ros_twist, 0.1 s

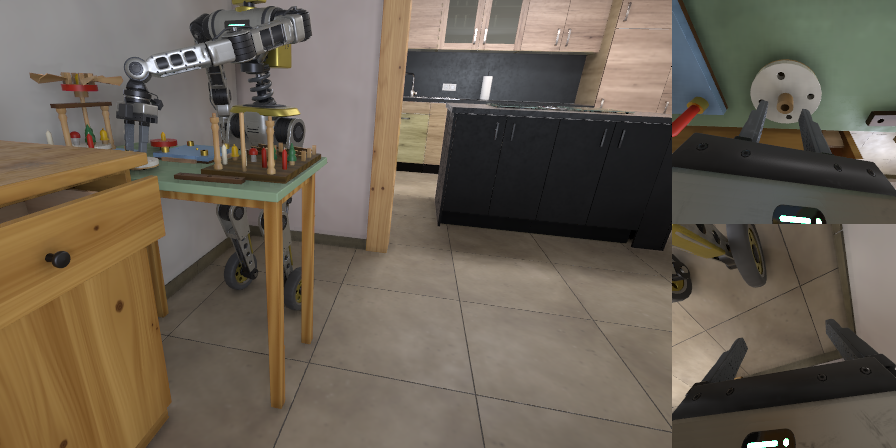R -143 -290 469, -7 5 -100, 6 -100 -5, 110. L 598 33 842, 21 1 -98, -4 100 0, 44. Base. Camera 1265 1021 1032, -83 -42 -36, -47 88 4

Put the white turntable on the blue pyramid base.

right_twist: {linear: {x: 0.000, y: 0.000, z: 0.000}, angular: {x: 0.00, y: 0.00, z: 0.00}}
right_gripper: {position: 0.110}
left_twist: {linear: {x: -0.010, y: 0.001, z: -0.062}, angular: {x: 0.00, y: 0.00, z: 0.00}}
left_gripper: {position: 0.044}
cmd_vel: {linear: {x: 0.000, y: 0.000}, angular: {z: 0.00}}
